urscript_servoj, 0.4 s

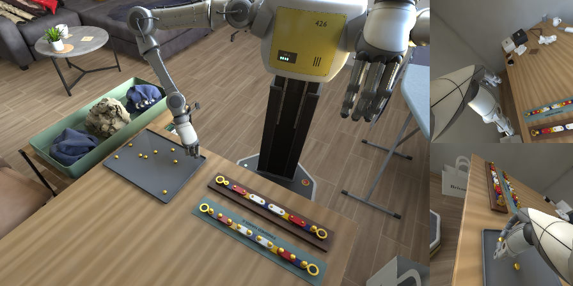R joints 28 85 -90 120 -17 -13 75, 387 -324 40, 0 0 -100, 70 72 0, 2, tips 18 39 122, 18 66 123, 7 48 68, -11 47 60. L joints 100 63 -58 123 83 -96 81, 580 128 582, 0 0 -100, -100 0 0, 104, tips 9 10 133, 25 -112 135, 6 -113 135, -11 -113 131. Torso joints 775. Base. Camera 1056 45 863, -66 -27 -71, -37 93 -1
servoj([0.4954, 1.4775, -1.5656, 2.0957, -0.3027, -0.2192, 1.3012]) # right
rq_move(250) # right
set_thumb([0.018, 0.039, 0.122]) # right
set_index([0.018, 0.066, 0.123]) # right
set_middle([0.007, 0.048, 0.068]) # right
set_ring([-0.011, 0.047, 0.060]) # right
servoj([1.7419, 1.0937, -1.0146, 2.1419, 1.4527, -1.6814, 1.4200]) # left
rq_move(0) # left
set_thumb([0.009, 0.010, 0.133]) # left
set_index([0.025, -0.112, 0.135]) # left
set_middle([0.006, -0.113, 0.135]) # left
set_ring([-0.011, -0.113, 0.131]) # left
set_torso([0.775])
set_base([0.000, 0.000, 0.0000])

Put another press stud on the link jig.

servoj([0.7249, 1.4014, -1.7428, 2.2381, -0.1733, -0.4618, 1.3167]) # right
rq_move(255) # right
set_thumb([0.018, 0.044, 0.120]) # right
set_index([0.019, 0.059, 0.120]) # right
set_ring([-0.011, 0.046, 0.061]) # right
servoj([1.7434, 1.0929, -1.0141, 2.1389, 1.4542, -1.6821, 1.4182]) # left
set_torso([0.773])
set_base([0.000, 0.000, -0.0001])
